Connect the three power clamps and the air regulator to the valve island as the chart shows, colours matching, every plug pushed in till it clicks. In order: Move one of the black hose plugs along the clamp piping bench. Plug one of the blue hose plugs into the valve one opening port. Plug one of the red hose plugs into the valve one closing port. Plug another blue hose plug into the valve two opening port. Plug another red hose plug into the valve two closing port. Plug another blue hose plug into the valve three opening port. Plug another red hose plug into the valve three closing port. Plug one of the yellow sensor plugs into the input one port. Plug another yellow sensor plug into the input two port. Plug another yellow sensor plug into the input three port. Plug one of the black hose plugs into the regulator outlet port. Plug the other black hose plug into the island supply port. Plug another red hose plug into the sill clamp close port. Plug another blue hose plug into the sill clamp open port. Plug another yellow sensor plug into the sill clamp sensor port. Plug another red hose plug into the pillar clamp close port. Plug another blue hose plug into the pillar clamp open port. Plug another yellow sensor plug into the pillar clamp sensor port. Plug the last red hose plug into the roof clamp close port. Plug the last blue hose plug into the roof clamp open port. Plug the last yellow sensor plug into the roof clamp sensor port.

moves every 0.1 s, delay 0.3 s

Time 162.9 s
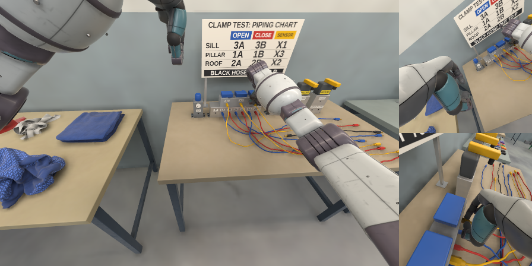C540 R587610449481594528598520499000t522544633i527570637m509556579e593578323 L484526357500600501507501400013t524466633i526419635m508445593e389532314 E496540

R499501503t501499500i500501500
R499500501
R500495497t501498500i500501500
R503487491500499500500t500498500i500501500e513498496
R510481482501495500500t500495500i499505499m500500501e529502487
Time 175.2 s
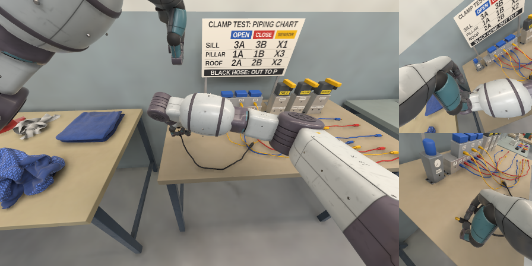C540 R476621389473594520592519533000t524541633i528568636m509555579e571570331 L484526357500600501507501400013t524466633i526419635m508445593e389531314 E496540

R530506540499511500500e496497501
R525507537499508500500e492498502
R515507530500505500500e490497502
R508506523
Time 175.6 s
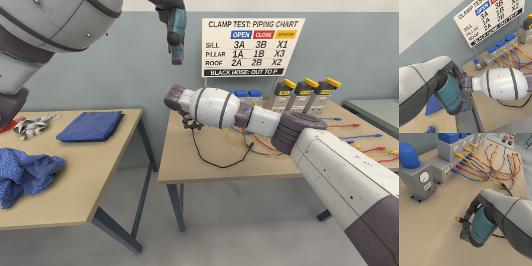C540 R491624407477595522597521513000t524541633i528568636m509555579e572570331 L484526357500600501507501400013t524466633i526419635m508445593e389531314 E496540

R501503513
R500501505
hold
hold
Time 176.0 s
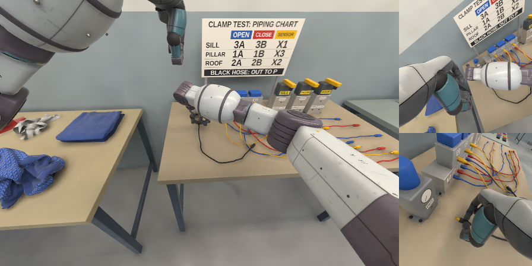C540 R498627420478595522598521504000t525541633i528568636m509555579e568569332 L484526357500600501507501400013t524466633i526419635m508445593e389531313 E496540

hold
hold
hold
hold
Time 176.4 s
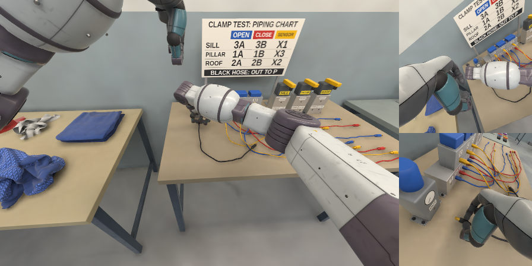C540 R499627422478595523598521505000t525541633i528568636m509555579e568569332 L484526357500600501507501400013t524466633i526419635m508445593e389532314 E496540

R500497506501499500500
R499495512
R499496517
R498498518
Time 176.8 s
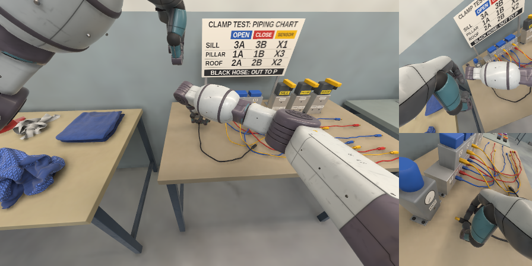C540 R499627422478595523598521505000t525541633i528568636m509555579e568569332 L484526357500600500507500400013t524466633i526419635m508445593e389532314 E496540

R498499519
R499499519
R499500518
R499500518
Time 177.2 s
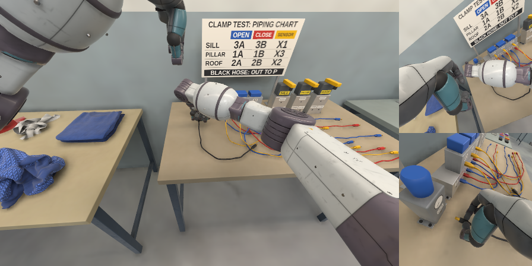C540 R498626428478595523598521506000t524541633i528568636m509555579e563567333 L484526357500600501507501400013t524466633i526419635m508445593e389532314 E496540

R498500515
R499499511501500499500
R499499509
R500499508
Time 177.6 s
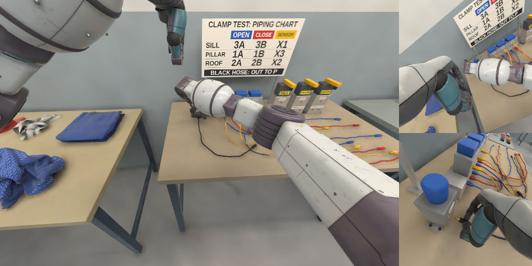C540 R498626435478595523598521506000t524541633i528568636m509555579e555566333 L484526357500600501507500400013t524466633i526419635m508445593e389532314 E496540

R501500507
R500500506
hold
Rt504508497m500501500
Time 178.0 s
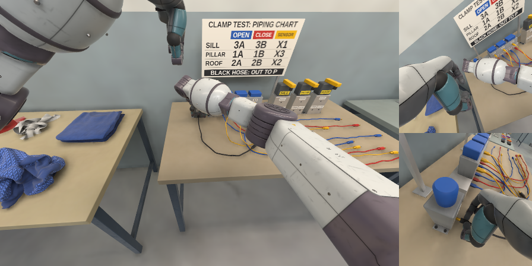C540 R497626439479595523598520506000t522541633i528568636m509555579e551565334 L484526357500600501507501400013t524466633i526419635m508445593e389532314 E496540

hold
hold
R500499501t504510496i502489493e501495501
R500498499t504511496i502488493
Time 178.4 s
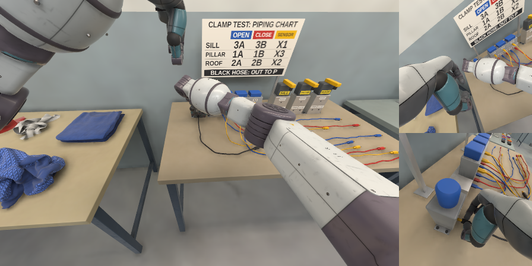C540 R497626440479595524598520506000t522541633i528568636m509555579e550564334 L484526357500600501507501400013t524466633i526419635m508445593e389532314 E496540

R501498499
R502499500
R502501500
R502502501
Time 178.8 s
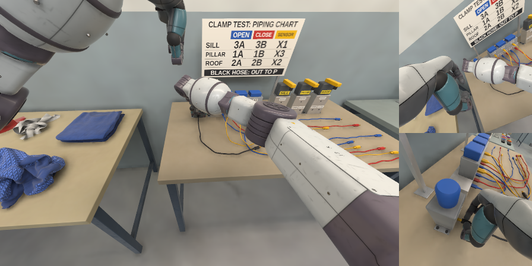C540 R497625440479595524598520506000t523541633i527568636m509556579e551563334 L484526357500600500507500400013t524466633i526419635m508445593e389532314 E496540

R501503501
R499503501
hold
R498501500
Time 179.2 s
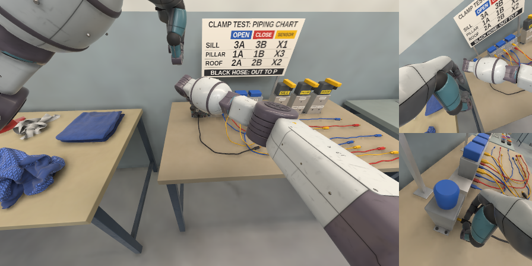C540 R498625440479595524598520506000t523541634i527568636m509556579e551563334 L484526357500600501507501400013t524466633i526419635m508445593e389531314 E496540

R497500500
R497499500
R498497500
R498496500
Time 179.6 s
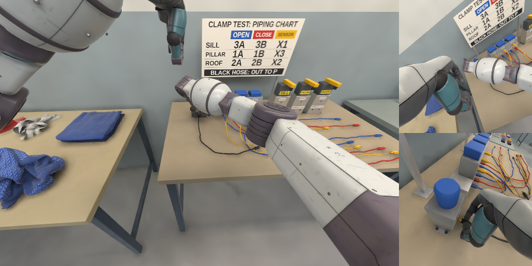C540 R498626440479595524598520506000t524541634i527568636m509556579e551564334 L484526357500600500507500400013t524466633i526419635m508445593e389531314 E496540

hold
R499497501
R500498502
R500499504
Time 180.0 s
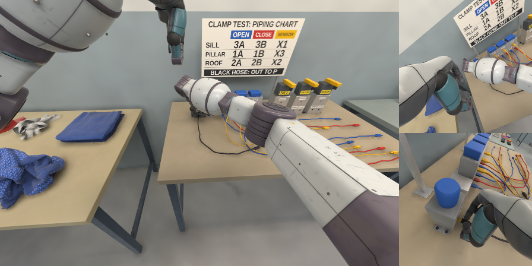C540 R497626440479595524598520506000t524541634i527568637m509556579e550563334 L484526357500600500507500400013t524466633i526419635m508445593e389531314 E496540

R499499504
R499499503
R499499502
hold
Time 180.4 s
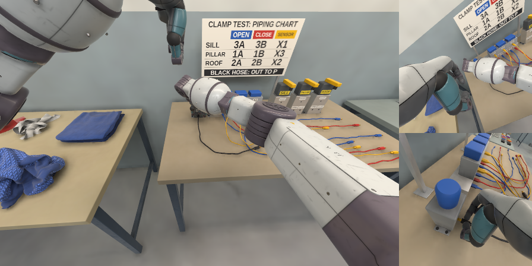C540 R498626440479595523598520506000t524541634i527568637m509556579e550563334 L484526357500600501507501400013t524466633i526419635m508445593e389531314 E496540

hold
R499498504t503513494i503486491
R498498507t504519490i504481487
R498498508
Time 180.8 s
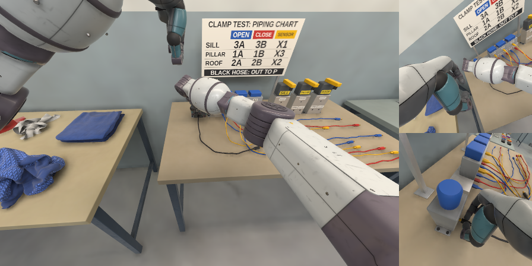C540 R498626441479595523598520506000t524541634i527568637m509556579e549563334 L484526357500600501507501400013t524466633i526419635m508445593e389531314 E496540

R498498507t505519490i504480486
R498498507t505519490
R498498507
R498498507
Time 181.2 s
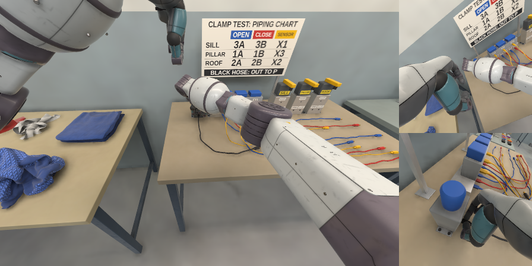C540 R498626442479595523598520505000t523542634i528569637m509556579e547563334 L484526357500600501507501400013t524466633i526419635m508445593e389531314 E496540

R498498507t504519490i504480487
hold
hold
hold
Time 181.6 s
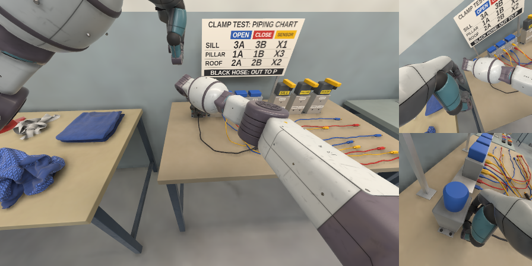C540 R497626444479595523598520505000t523542634i527569637m509556579e544563334 L484526357500600501507501400013t524466633i526419635m508445593e389531314 E496540

hold
hold
R498498505t503510496i502489494
R498498504t501500500i500499500
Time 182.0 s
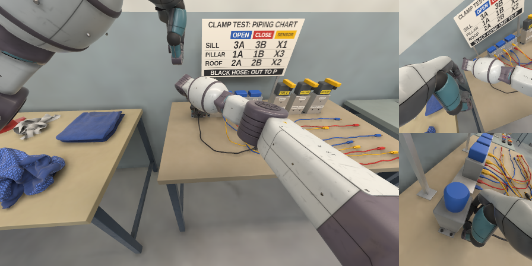C540 R497626444479595524598520505000t521543633i528569637m509556579e544563334 L484526357500600501507501400013t524466633i526419635m508445593e389531314 E496540

R498498503t500499500i500501500
R498499501
Rt500498500i500500499
R500499499t500498500i500500499
R501493497t500495500i500504499m500500501
R504487492t501493500i499510497m500499506
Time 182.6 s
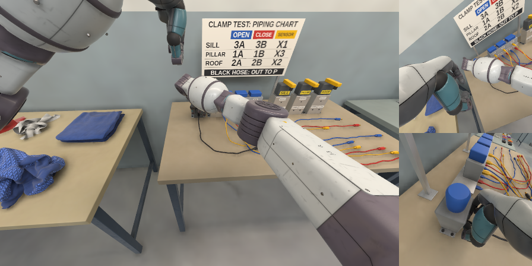C540 R497626444479595524598520506001t521542634i527571638m509556579e544562334 L484526357500600500507500400013t524466633i526419635m508445593e389531314 E496540

R509479483500499500500t502491500i498513497m500498509
R516476474499498500500t502490500i498511498m500498509e548494501
R523474467499497500500t502490500i499509500m500500507e558494498
R528475462499496499500t500489506i499508501m500500505e561495494
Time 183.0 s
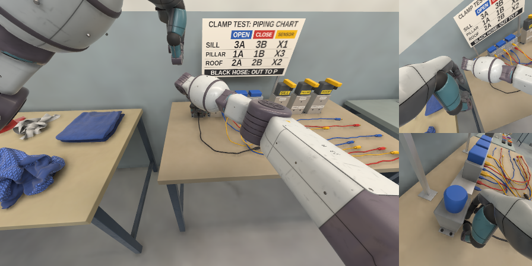C540 R498623443479595524598520506008t521537633i527575637m509556581e548562334 L484526357500600500507500400013t524466633i526419635m508445593e389531313 E496540

R531477460499495499500t499489511i498510506e561497491
R532479461498495499500t497489515i498507509e556496489
R534480461498494499500t499491513i497510515e554495487
R534479462498494498500t500490509i498510514e553490484
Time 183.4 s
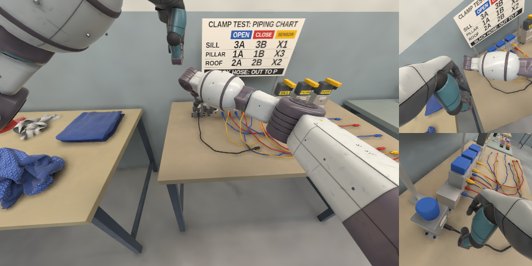C540 R506613430479595524598519510026t523525635i525589635m509554591e570560333 L484526357500600501507501400013t524466633i526419635m508445593e389532314 E496540

R535480461499494498500t501490504i499507508e553479483
R535480461498494498500t502488502i500510503e551475481
R536480461498493498500t503493501e550470478
R535481461498493499500t502496500e547473476
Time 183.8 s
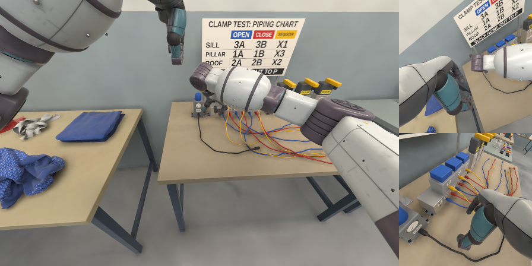C540 R519604414479595522597517518046t522512652i521603651m509554592e594558327 L484526357500600500507500400013t524466633i526419635m508445593e389532313 E496540

R535481461498493499500t498501499e546481473
R535481461498493498500e544480471
R535480462499493498500e542475469
R535481461499494498500e542480466
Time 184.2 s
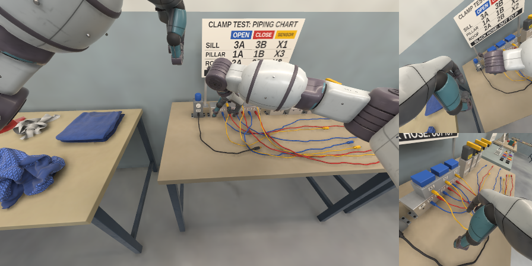C540 R533596398480596521595515526061t524501654i521613654m509554592e614547318 L484526357500600501507501400013t524466633i526419635m508445593e389532314 E496540

R536482460498494498500e540487464
R536480461498493498500e538490462
R535481462499493498500e537494460
R535482462499494499500e535496458
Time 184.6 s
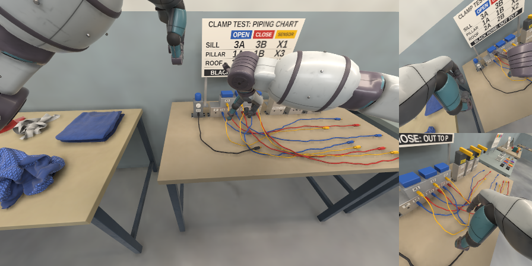C540 R548588382480596519593512535060t522503653i521613654m509554592e632539306 L484526357500600500507500400013t524466633i526419635m508445593e389532314 E496540

R535483461499494499500e534497455
R535482461499494498500e532494453
R536483460499494498500
R535484460499495499500
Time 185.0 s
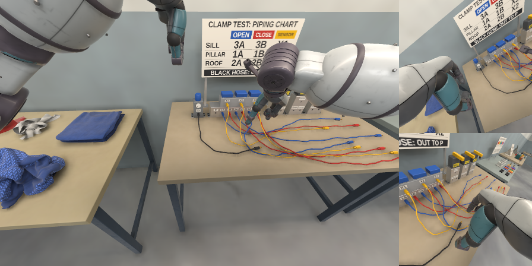C540 R562581366481597517589510544060t522503653i521613654m509554592e647536289 L484526357500600500507500400013t524466633i526419635m508445593e389532314 E496540

R535486461499495499500
R533488463499496499500
R529492468499497499500
R522495475
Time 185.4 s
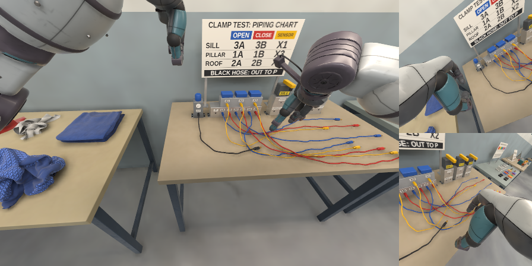C540 R576574350482597515586508551060t522503653i521613654m509554592e660536268 L484526357500600501507500400013t524466633i526419635m508445593e389532314 E496540

R512498486
R504500495
hold
hold
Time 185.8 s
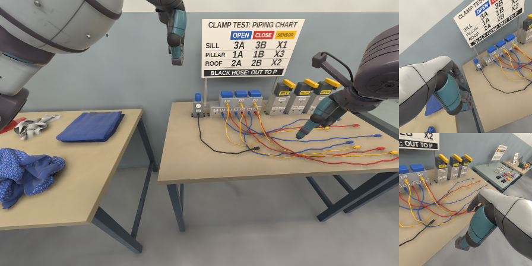C540 R588570336482597514583507555060t522503653i521613654m509554592e668537249 L484526357500600501507501400013t524466633i526419635m508445593e389532314 E496540

hold
B500498500
B500496500
B500492500
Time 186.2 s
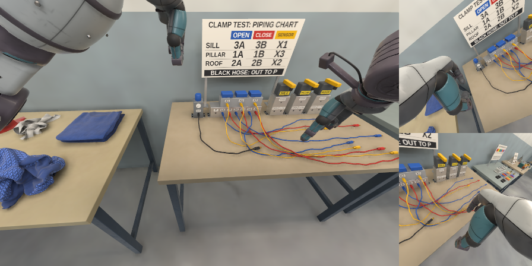C540 R589570335482597514583507555060t522503653i521613654m509554592e668537246 L484526357500600500507500400013t524466633i526419635m508445593e389532313 E496540

B500489500
B500485500
B500482500
R501500500500499500500 B500479500
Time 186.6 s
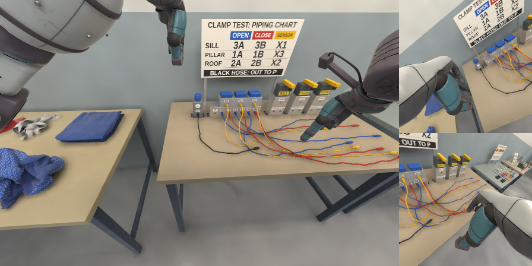C540 R590570335483598514583507555060t522503653i521613654m509554592e669537247 L484526357500600501507501400013t524466633i526419635m508445593e389532314 E496540

B500477500
B500474500
B500471500
B500469499
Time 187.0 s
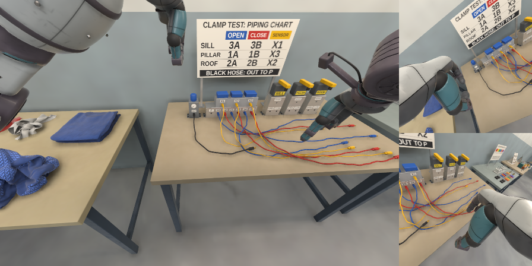C540 R589570335483598513583507555060t522503653i521613654m509554592e668537247 L484526357500600501507500400013t524466633i526419635m508445593e389532314 E496540

B501467499
B501465500
B500463500
B500462500
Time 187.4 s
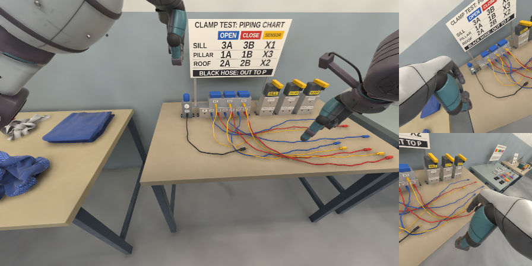C540 R589570335483598513583507555060t522503653i521613654m509554592e669538246 L484526357500600501507500400013t524466633i526419635m508445593e389532314 E496540

B500461500
B500460500
B500459500
B500458500
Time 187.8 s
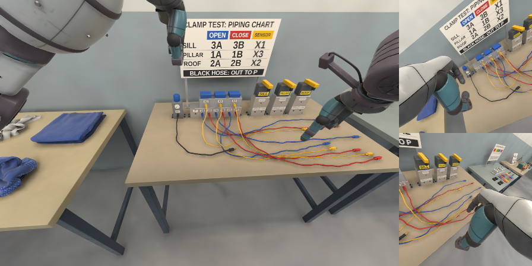C540 R589570335482598513583507555060t522503653i521613654m509554592e668537246 L484526357500600500507500400013t524466633i526419635m508445593e389532313 E496540

B500458500
B500459499
B501459499
B501460500
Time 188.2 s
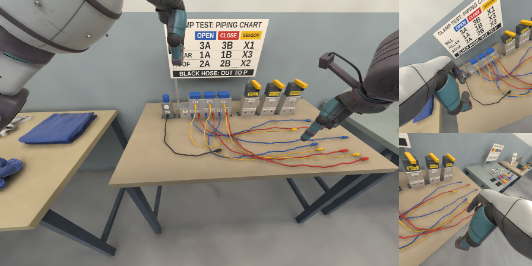C540 R589570335482598513583507555060t522503653i521613654m509554592e668538246 L484526357500600501507500400013t524466633i526419635m508445593e389532314 E496540

B500461500
B500462500
B500463500
B500465500
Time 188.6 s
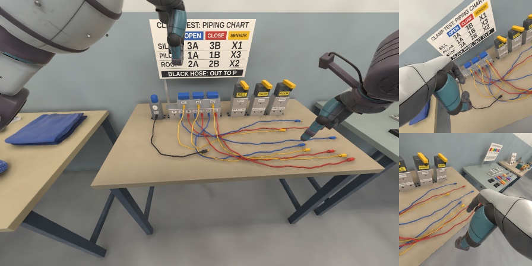C540 R589570335482598513583507555060t522503653i521613654m509554592e668538246 L484526357500600501507501400013t524466633i526419635m508445593e389532314 E496540

B500468500
B500470500
B500472500
B500474499
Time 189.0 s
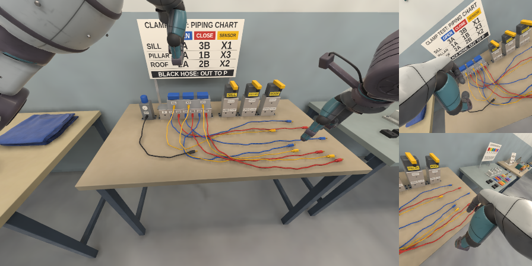C540 R589570335482598513583507555060t522503653i521613654m509554592e668538246 L484526357500600501507501400013t524466633i526419635m508445593e389532314 E496540

B501477499
B501480500
B500483500
B500486500
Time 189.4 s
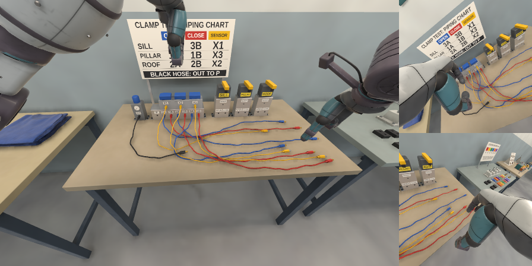C540 R589570335482598513583507555060t522503653i521613654m509554592e668537246 L484526357500600500507500400013t524466633i526419635m508445593e389532314 E496540

B500489500
B500493500
B500496500
hold
